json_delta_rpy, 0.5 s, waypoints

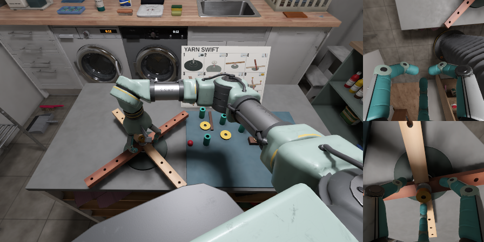R 494 -44 73, 0 0 -100, 37 93 0, 76, tips 0 -47 147, 40 23 146, -40 23 146. L 381 320 294, 0 0 -100, 3 -100 0, 22, tips 0 19 133, 17 -10 133, -16 -10 133. Base. Head -24 50. Camera 96 -29 628, 59 -26 -77, -40 -92 0

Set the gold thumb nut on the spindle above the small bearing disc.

{"right": {"position": {"x": 0.5, "y": 0.6, "z": 13.9}, "rotation": {"roll": -0.1, "pitch": -0.2, "yaw": 13.8}, "grip": 0.58, "thumb": {"thumb_x": 0.0, "thumb_y": 0.0, "thumb_z": -0.3}, "index": {"index_x": 2.3, "index_y": 1.5, "index_z": 0.6}, "middle": {"middle_x": -2.3, "middle_y": 1.5, "middle_z": 0.6}}, "left": {"position": {"x": 0.4, "y": 0.2, "z": -0.3}, "rotation": {"roll": 0.0, "pitch": -0.1, "yaw": -0.1}, "thumb": {"thumb_x": 0.0, "thumb_y": 0.5, "thumb_z": 0.4}, "index": {"index_x": -0.1, "index_y": 0.2, "index_z": 0.0}, "middle": {"middle_x": 0.1, "middle_y": -0.6, "middle_z": 0.3}}, "base": {"forward": 0.2, "left": -0.1, "turn_left": 0.0}}
